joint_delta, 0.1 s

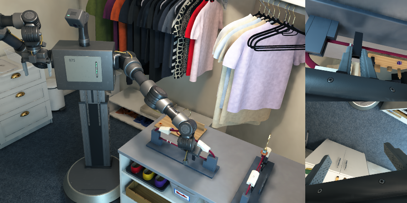R joints 143 32 -89 128 -83 53 -170, 336 -191 510, 0 0 -100, 0 100 0, 110. L joints 81 22 122 32 59 57 -12, 486 654 105, -50 37 -78, -60 -80 0, 17. Torso joints 802. Base. Camera 1628 329 1111, -86 6 -51, 4 100 4

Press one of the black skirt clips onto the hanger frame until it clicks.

L499502503498498502498483 B500500500
